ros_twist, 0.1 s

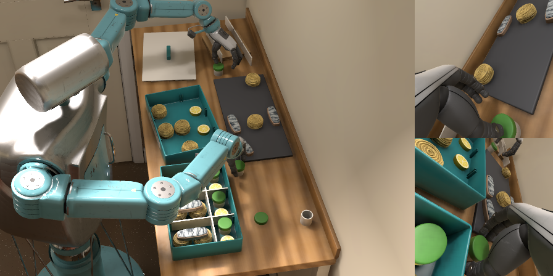R 529 166 38, 20 -2 -98, 8 100 0, 51, tips 16 13 124, 21 80 125, 4 80 125. L 430 642 60, -1 0 -100, -98 22 1, 50, tips 15 -15 125, 21 -80 126, 4 -80 125. Base. Camera 603 -1042 1386, -10 69 -71, 99 14 0

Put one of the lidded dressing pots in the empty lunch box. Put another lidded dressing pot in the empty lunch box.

right_twist: {linear: {x: 0.000, y: 0.000, z: 0.000}, angular: {x: 0.00, y: 0.00, z: 0.00}}
right_gripper: {position: 0.052}
right_thumb: {thumb_x: 0.000, thumb_y: 0.000, thumb_z: 0.000}
right_index: {index_x: 0.000, index_y: 0.000, index_z: 0.000}
right_middle: {middle_x: 0.000, middle_y: 0.000, middle_z: 0.000}
left_twist: {linear: {x: -0.070, y: 0.009, z: -0.013}, angular: {x: 0.00, y: 0.00, z: 0.00}}
left_gripper: {position: 0.051}
left_thumb: {thumb_x: 0.000, thumb_y: 0.000, thumb_z: 0.000}
left_index: {index_x: 0.000, index_y: 0.000, index_z: 0.000}
left_middle: {middle_x: 0.000, middle_y: 0.000, middle_z: 0.000}
cmd_vel: {linear: {x: 0.000, y: 0.000}, angular: {z: 0.00}}
